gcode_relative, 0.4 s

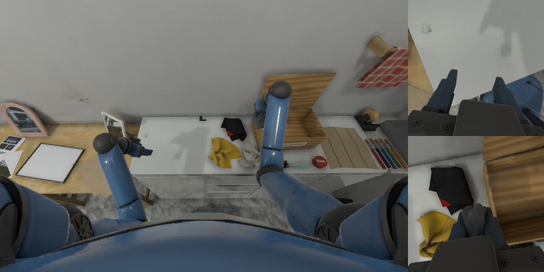R 614 -280 216, 29 1 -96, 3 -100 0, 27. L 442 289 163, 37 -22 -90, -50 -86 0, 60. Base. Head 0 58. Camera 99 1 832, 53 0 -85, 0 -100 0

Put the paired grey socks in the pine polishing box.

T1 G91 G1 X0.0 Y0.0 Z0.0 A0.0 B0.0 C0.0 S27.0
M100 (base) 0.0 -47.8 0.1
